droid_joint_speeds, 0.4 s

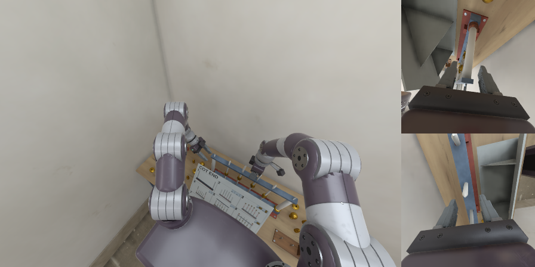R joints -25 30 30 87 0 33 -64, 434 -16 282, 0 0 -100, -100 1 0, 52. L joints 34 56 21 81 -132 -58 21, 428 266 213, 6 -71 -70, 100 8 0, 50. Torso joints 861. Base. Camera 9 45 974, 55 36 -76, 55 -84 0

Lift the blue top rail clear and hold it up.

[0.00, 0.06, 0.02, -0.03, 0.00, -0.05, 0.00, 0.44, 0.00, 0.00, 0.00, 0.00, 0.00, 0.00, 0.00, 0.47, 0.000, 0.000, 0.000, 0.000]
